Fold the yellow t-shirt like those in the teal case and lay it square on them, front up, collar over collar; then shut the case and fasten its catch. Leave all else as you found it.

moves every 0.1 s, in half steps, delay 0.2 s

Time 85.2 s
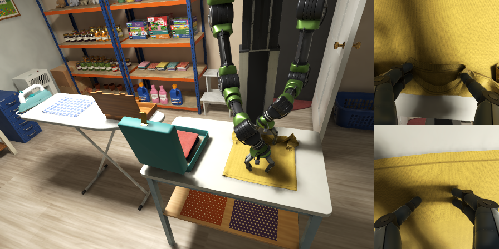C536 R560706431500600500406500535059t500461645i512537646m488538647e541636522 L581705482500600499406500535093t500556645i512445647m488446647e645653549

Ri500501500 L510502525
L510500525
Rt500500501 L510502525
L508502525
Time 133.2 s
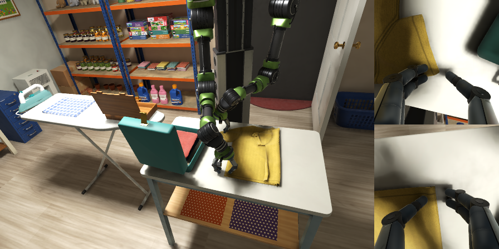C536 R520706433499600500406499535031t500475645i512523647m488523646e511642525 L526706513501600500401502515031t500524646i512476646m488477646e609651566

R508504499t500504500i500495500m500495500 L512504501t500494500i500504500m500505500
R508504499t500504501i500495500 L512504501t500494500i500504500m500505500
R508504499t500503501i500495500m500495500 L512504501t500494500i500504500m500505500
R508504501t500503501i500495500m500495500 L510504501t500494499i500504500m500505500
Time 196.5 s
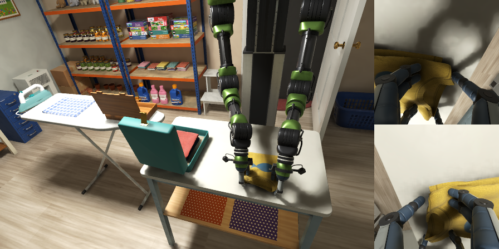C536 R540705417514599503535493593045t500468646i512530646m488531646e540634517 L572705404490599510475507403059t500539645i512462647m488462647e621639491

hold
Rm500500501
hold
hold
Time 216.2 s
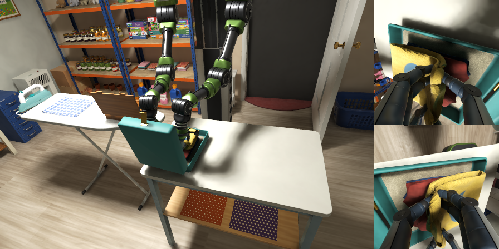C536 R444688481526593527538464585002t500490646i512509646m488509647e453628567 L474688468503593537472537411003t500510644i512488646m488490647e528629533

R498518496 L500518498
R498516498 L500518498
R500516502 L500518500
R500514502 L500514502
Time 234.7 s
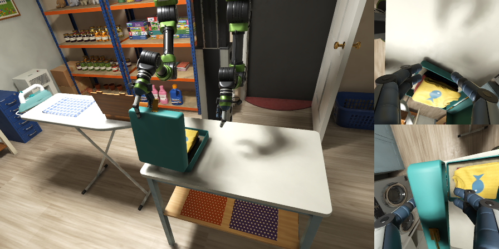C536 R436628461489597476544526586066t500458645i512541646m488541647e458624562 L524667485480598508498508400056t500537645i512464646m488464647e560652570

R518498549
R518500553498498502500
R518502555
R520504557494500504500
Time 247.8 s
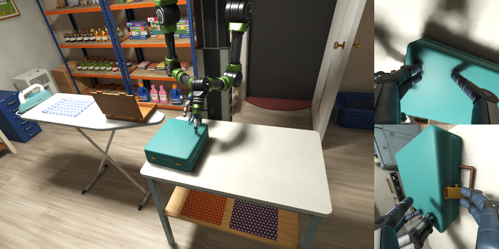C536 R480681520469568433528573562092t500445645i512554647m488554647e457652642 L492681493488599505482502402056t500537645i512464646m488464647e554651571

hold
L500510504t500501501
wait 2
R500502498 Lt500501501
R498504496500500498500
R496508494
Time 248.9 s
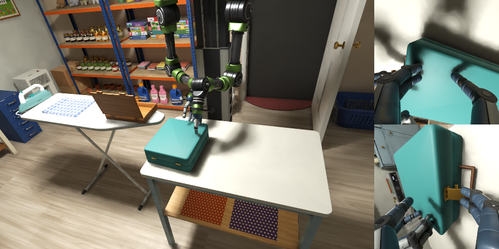C536 R479683519470568433528573562092t500445645i512554647m488554647e458652641 L492681493488599505482502402056t500537646i512464647m488464647e554651571

R498512496
R498510496
R498510496
R498510494
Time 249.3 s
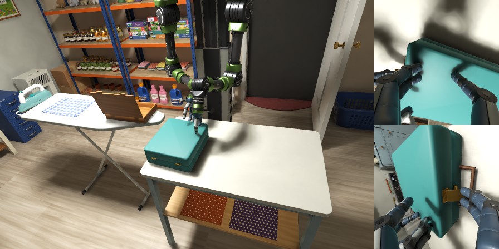C536 R479685518470568434528573562092t500445645i512554647m488554647e458652641 L492681493488599505482502402056t500537646i512464647m488464647e554651571

R498508494
R498508494 Lt500502500
R498506494
R498506494
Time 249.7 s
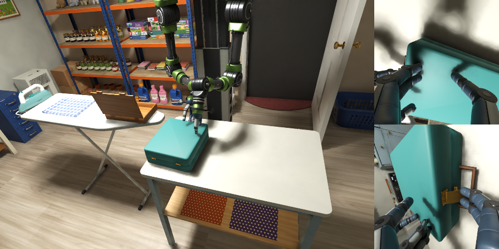C536 R479686517470568433528573562092t500445645i512554647m488554647e459652640 L492681493488599505482502402056t500537646i512464647m488464647e554651571

R498506494
R498506494
R498504494
R498504496
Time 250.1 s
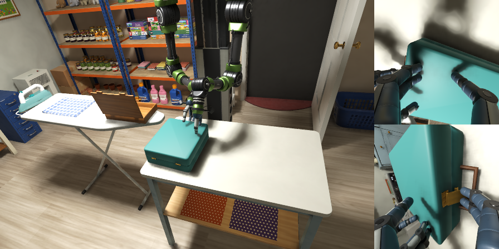C536 R478687516470568433528573562092t500445645i512554647m488554647e459652640 L492681493488599505482503402056t500537645i512464647m488464647e554651571

R498502496 Li500499500
R498502496
hold
R500502498
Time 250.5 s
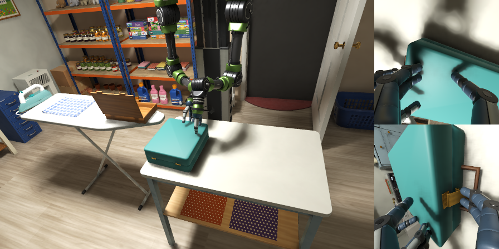C536 R478688515470568433528573562092t500445645i512554647m488554647e459652639 L492681493488599505482502402056t500537645i512464647m488464647e554651571

R500502498
R500500498
R498500496
R498498496
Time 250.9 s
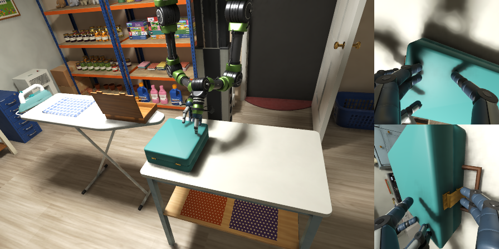C536 R478688515470568433528573562092t500445645i512554647m488554647e460652639 L492681493488599505482502402056t500537645i512464646m488464647e554651571

hold
R498498496 Lt500502501
hold
R498500496
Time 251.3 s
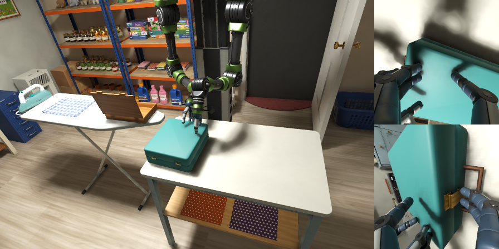C536 R477688514470568433528573562092t500445645i512554647m488554647e460652638 L492681493488599505482502402056t500537645i512464646m488464647e554651571

hold
hold
hold
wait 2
R500500498 Li500499501
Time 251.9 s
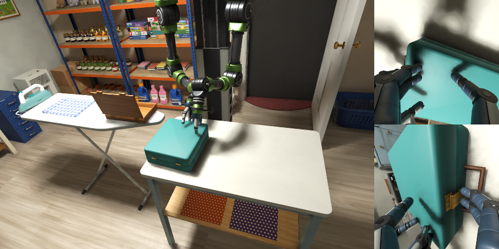C536 R477688514470568434528573562093t500445645i512555646m488555646e460652638 L492681493488599505481502402056t500537646i512464647m488464647e554651571

Rm500499500
R498500496
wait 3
R502500506i500498501m500498501 L500504502
R505498514 L500498502
R506494522 L500490502
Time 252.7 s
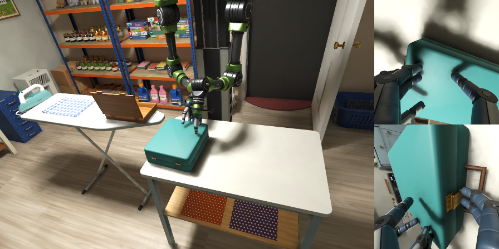C536 R477688514470569434528573563093t500445645i512555646m488555646e460652638 L492681493488599505481502402056t500537646i512464647m488464647e554651571

R506490528i500499500 L500480502i500499500
R503482536m500501500 L502468500t500501500i500500499
R499476540i500501499 L506462500t500499499
R491468543500502500500 L512458497
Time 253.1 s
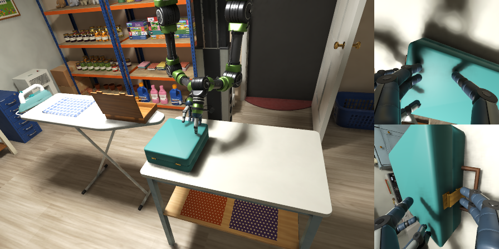C536 R478687517470568434528573562091t500445645i512553647m488554647e458652641 L492679493488599506481503402058t500539646i512463647m488464647e554651570

R485464545i500501500 L516458497
R483464543 L518460497
R481466540 L520464500
R481470534 L520468502
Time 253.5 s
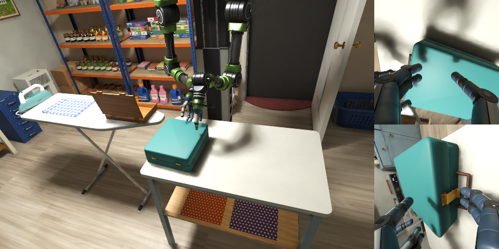C536 R476681524470569434529573562092t500445645i512555647m488554647e454651647 L494672492488599506481504402057t500538645i512464646m488464647e553651568

R482472527 L520474504
R484478523 L518480505
R487484519 L516484505
R491490513
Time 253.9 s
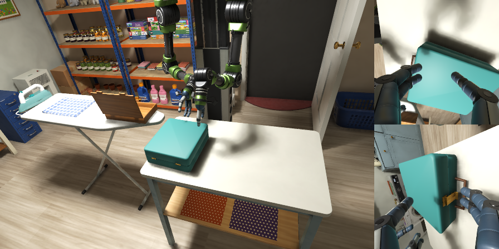C536 R473677529470569434529573562092t500445645i512555647m488554647e451649652 L497667492488599506481503402057t500538645i512464646m488464647e553651568

L506494502
hold
hold
hold
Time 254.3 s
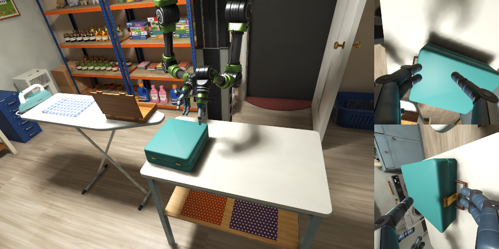C536 R471675531470569434529573562092t500445645i512555647m488554647e451649654 L499666492488599506481504402057t500538645i512464646m488464647e553651568

hold
hold
R502500504
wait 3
R500496502t500496501i500504500m500504500 L504496502t500504500i500496500m500496500
R498492502t500487501i500512500m500512500 L508492501498498502500t500513500i500487500m500487500
R498488502t500482501i500518500m500518500 L512490499t500520500i500479500m500479500
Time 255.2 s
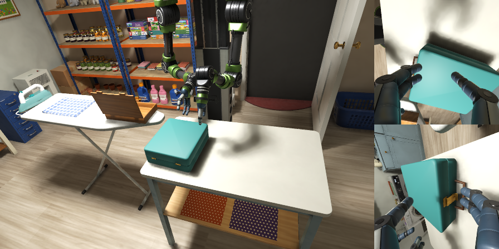C536 R472676531470568434529573562093t500445645i512555647m488554647e451649654 L499666492488599506481504402057t500538645i512464646m488464647e553651568

R496486502t500486500i500515500m500515500 L514490499498496502500t500525500i500475500m500475500
R496484502t500492499m500509499 L516488499t500524501i500473500m500473500
R496482502502500500500 L518486499498496500500t500515501
R494480502 L520484498496496500500t500510499m500490499
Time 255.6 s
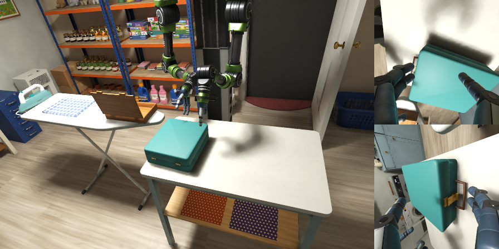C536 R471674531470569434529573562126t500427646i512573647m488573647e451648654 L500665492487599505482503402103t500561646i512440647m488441647e554651568

R494478504 L522482498t500505499
R492476505502500500500 L526480498496496502500
R494474504 L528478496496496502500
R492470503504500498500 L530478496494494502500
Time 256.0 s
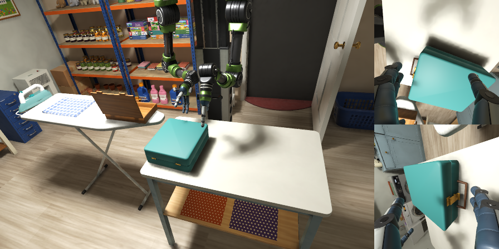C536 R470671531470569435529572563126t500425646i512574647m488574647e451648655 L503662491486599503484501401126t500574646i512426647m488426647e555651569

R492470503 L530476496
R490468503 L532474496496494502500
R492468505502500500500 L534474495496494502500
R490468505502500500500 L532474496494494502500
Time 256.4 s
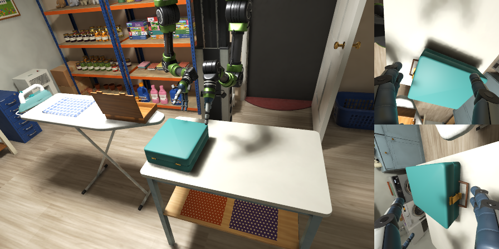C536 R469666532471571436530571564126t500425646i512574647m488574646e451648655 L508658490485599500487498401126t500575645i512426647m488426647e556651569

R490468505504500500500 L532474496494494502500
R492470503 L530474496
R492470503502500498500 L530476496496496502500
R492472503502500498500 L528478496496496500500
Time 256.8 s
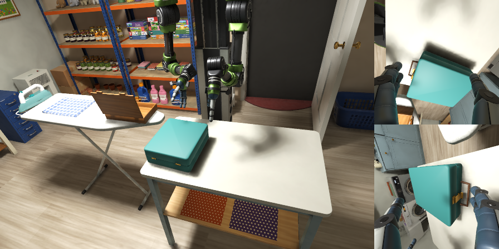C536 R467661532471572437530569566126t500425646i512574647m488574646e452648656 L513654489483599497491495401126t500575645i512426647m488426647e557651569

R492474503 L526480498496496500500
R494478504502500500500 L522482498496496500500
R494480504 L520484498496496502500
R496482504502500500500 L518486499
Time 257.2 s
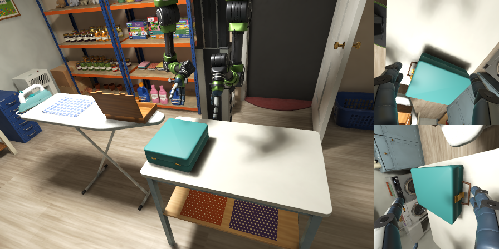C536 R466657532472573438531568566126t500425646i512574647m488574646e453648655 L518651488483598494493493400126t500575645i512426647m488426647e558651569

R496484502 L516488499498496500500
R496486502 L514488499
R496488502 L512490499498498500500
hold
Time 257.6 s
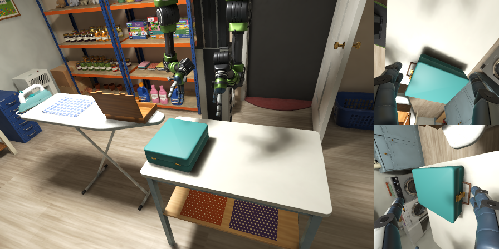C536 R465654533472574439531568567126t500425646i512574647m488574646e454649655 L521649487482598493495492400126t500575645i512426647m488426647e558651569

hold
hold
hold
hold
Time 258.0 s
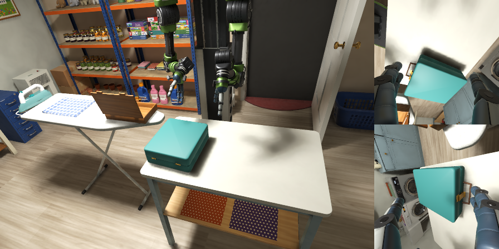C536 R464653533472574439531567567126t500425646i512574647m488574646e454649655 L522648487482598492496491401126t500575645i512426647m488426647e559651569

hold
hold
hold
hold
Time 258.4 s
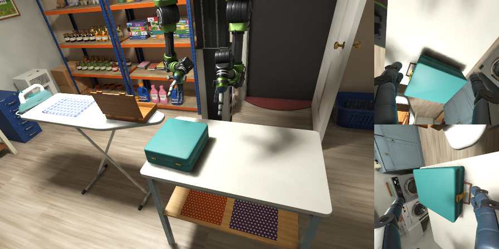C536 R464653533472574439531567567126t500425646i512574647m488574646e454649655 L522648487482598492496491401126t500575645i512426647m488426647e559651569

hold
hold
hold
hold
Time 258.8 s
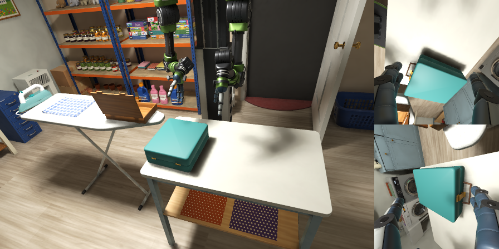C536 R464653533472574439531567567126t500425646i512574647m488574646e454649655 L522648487482598492496491401126t500575645i512426647m488426647e559651569

done
